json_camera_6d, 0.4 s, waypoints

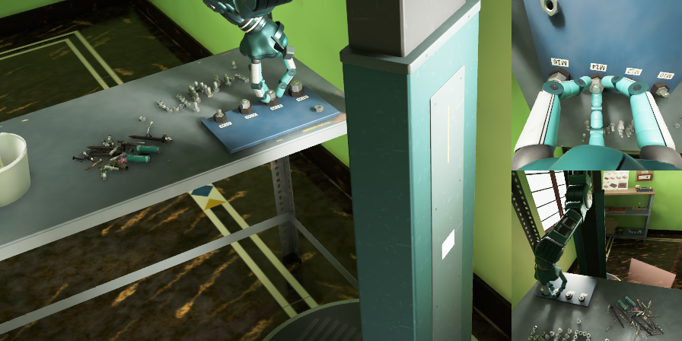R 29 -166 1797, 12 83 54, -99 13 1, 19, tips 0 -18 152, 15 9 152, -15 9 152. Base. Camera 1566, -12 -84 -54
{"arm": {"position": [0.029, -0.166, 1.797], "rotation": [0.063, 0.534, -0.843, -0.991, 0.134, 0.011], "gripper": 0.019, "thumb": [0.000, -0.018, 0.152], "index": [0.015, 0.009, 0.152], "middle": [-0.015, 0.009, 0.152]}, "base": [0.000, 0.000, 0.000]}

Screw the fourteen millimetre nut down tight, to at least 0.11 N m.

{"arm": {"position": [0.029, -0.167, 1.798], "rotation": [-0.754, 0.431, -0.496, -0.646, -0.345, 0.681], "gripper": 0.004, "thumb": [0.000, -0.009, 0.148], "index": [0.004, 0.002, 0.146], "middle": [-0.004, 0.002, 0.147]}, "base": [0.000, 0.000, 0.000]}
